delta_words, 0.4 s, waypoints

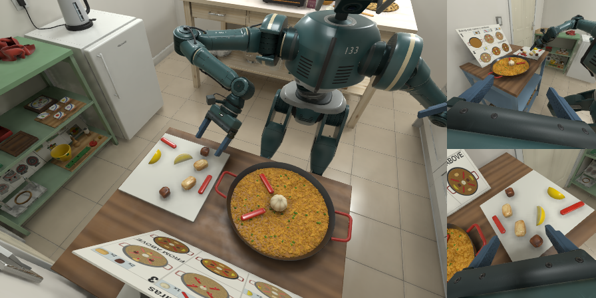R -54 572 517, -53 72 -44, -64 0 77, 95. L 572 429 452, -94 31 -10, -3 22 98, 110. Base. Camera 664, -1 76 65, 100 1 0

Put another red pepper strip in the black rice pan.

R left 141 down 18 away 79 tipnear 7 ccw 13 tipleft 6 L right 0 B500500500
